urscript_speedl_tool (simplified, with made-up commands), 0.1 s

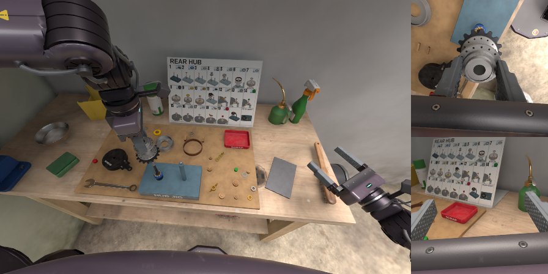R 362 422 261, -45 0 89, 89 0 45, 110. L -173 356 275, 0 100 0, 24 0 -97, 41. Base. Camera 629, 0 78 63, 100 0 0

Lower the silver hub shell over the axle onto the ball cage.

right: speedl(in_tool([0.000, 0.000, 0.000, 0.00, 0.00, 0.00]), a=5)
right: rq_move(0)
left: speedl(in_tool([-0.001, -0.003, 0.026, 0.00, 0.00, 0.00]), a=5)
left: rq_move(173)
set_base([0.000, 0.000, 0.00])
